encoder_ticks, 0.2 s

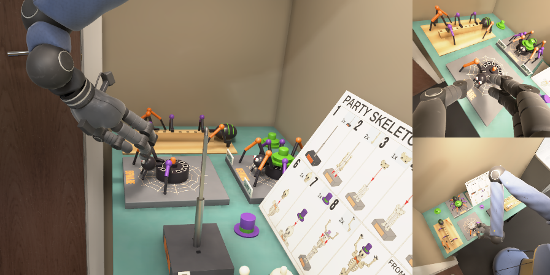R joints 92 28 -133 134 -82 -67 -75, 615 -205 900, 68 -9 -73, 13 -96 23, 31, tips 0 -27 177, 15 26 178, -15 26 178. Torso joints 807. Base. Camera 20 -826 1276, 75 55 -37, 61 -79 8
3092,2362,533,3570,1114,1291,1196,31,0,-27,177,15,26,178,-15,26,178,807,0,0,2048

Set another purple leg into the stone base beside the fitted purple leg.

3136,2337,524,3602,1092,1331,1259,24,0,-23,177,15,21,178,-15,22,178,798,0,0,2048
